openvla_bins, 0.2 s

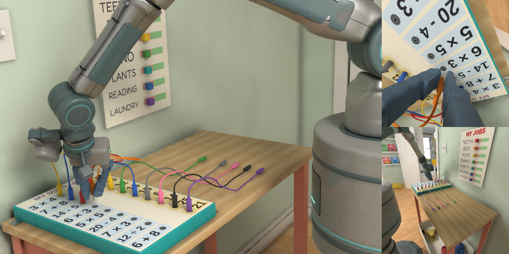R -231 148 1144, 1 77 64, -100 3 -1, 10. Base. Camera 535, -5 -96 -29

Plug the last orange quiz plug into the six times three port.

129 137 131 127 128 130 0 128 128 128
